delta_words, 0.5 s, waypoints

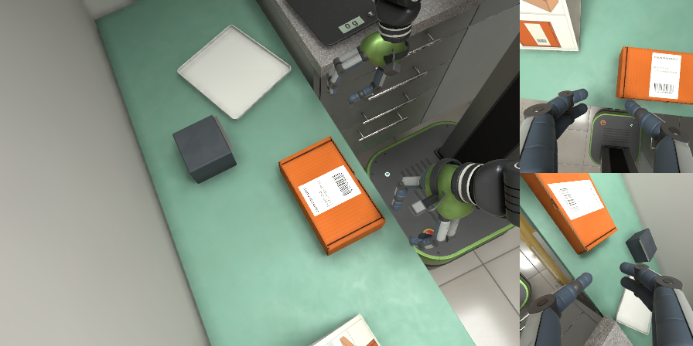R 88 696 475, -64 71 -31, -76 -64 10, 39, tips 0 -29 145, 12 27 147, -12 27 147. L 178 691 186, -33 93 -17, -44 0 90, 52, tips 0 35 146, 12 -34 147, -12 -34 147. Base. Camera 1656, -12 91 39, 99 13 0

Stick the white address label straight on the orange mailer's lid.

done
